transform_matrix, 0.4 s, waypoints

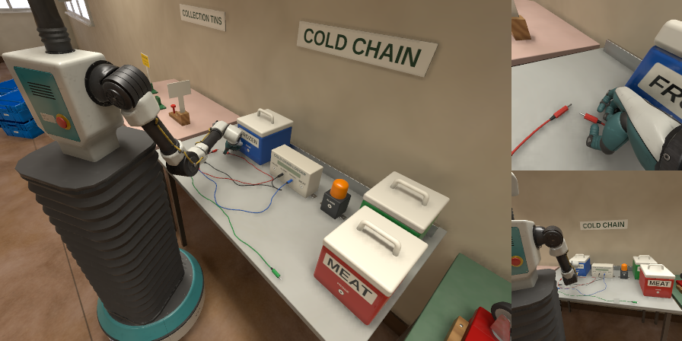R 530 -235 22, 1 38 -93, 100 -3 0, 14, tips 17 26 106, 17 68 108, 6 43 74, -10 40 66, -21 39 59. Base. Camera -535 -751 771, 76 25 -60, 34 -94 4
matrix: 0.027 1.000 0.007 0.530 0.925 -0.028 0.378 -0.235 0.378 -0.003 -0.926 0.022; gripper: 0.014; thumb: 0.017 0.026 0.106; index: 0.017 0.068 0.108; middle: 0.006 0.043 0.074; ring: -0.010 0.040 0.066; little: -0.021 0.039 0.059
base: 0.000 0.000 0.000

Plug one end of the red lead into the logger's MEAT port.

matrix: 0.052 0.999 0.017 0.532 0.924 -0.054 0.378 -0.230 0.378 -0.004 -0.926 -0.006; thumb: 0.017 0.027 0.106; index: 0.017 0.068 0.107; middle: 0.006 0.044 0.074; little: -0.021 0.039 0.060
